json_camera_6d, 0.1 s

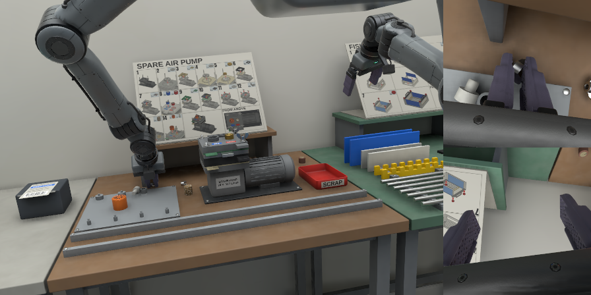R 439 -197 1166, 4 62 78, -89 38 -25, 94. L -226 113 1202, -2 64 76, 98 -13 14, 14. Base. Camera 1268, -9 -97 -24
{"right": {"position": [0.439, -0.197, 1.166], "rotation": [0.455, 0.686, -0.568, -0.889, 0.382, -0.252], "gripper": 0.094}, "left": {"position": [-0.226, 0.113, 1.202], "rotation": [-0.190, -0.754, 0.629, 0.982, -0.131, 0.138], "gripper": 0.014}, "base": [0.000, 0.000, 0.000]}

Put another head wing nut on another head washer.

{"right": {"position": [0.439, -0.197, 1.166], "rotation": [0.455, 0.686, -0.568, -0.889, 0.381, -0.252], "gripper": 0.094}, "left": {"position": [-0.219, 0.096, 1.183], "rotation": [-0.190, -0.754, 0.628, 0.982, -0.132, 0.138], "gripper": 0.000}, "base": [0.000, 0.000, 0.000]}
